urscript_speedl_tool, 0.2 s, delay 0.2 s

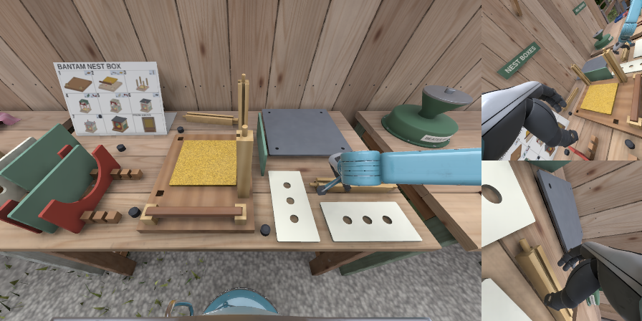R 332 437 316, 50 86 -1, 2 0 100, 60, tips 15 9 124, 24 84 126, 6 85 126. L -400 121 202, 14 97 21, -55 25 -80, 50, tips 15 -14 124, 24 -79 125, 7 -80 125. Base. Head 0 48. Camera 494, 0 74 67, 100 0 0

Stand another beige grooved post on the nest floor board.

speedl(in_tool([0.001, -0.003, 0.069, -0.02, 0.00, 0.01]), a=5) # right
rq_move(94) # right
set_thumb([0.000, 0.000, 0.000]) # right
set_index([0.000, 0.000, 0.000]) # right
set_middle([0.000, 0.000, 0.000]) # right
speedl(in_tool([0.000, 0.000, 0.000, 0.00, 0.00, 0.00]), a=5) # left
rq_move(121) # left
set_thumb([0.000, 0.000, 0.000]) # left
set_index([0.000, 0.000, 0.000]) # left
set_middle([0.000, 0.000, 0.000]) # left
set_base([0.000, 0.000, 0.00])
set_head([0.00, 0.00])
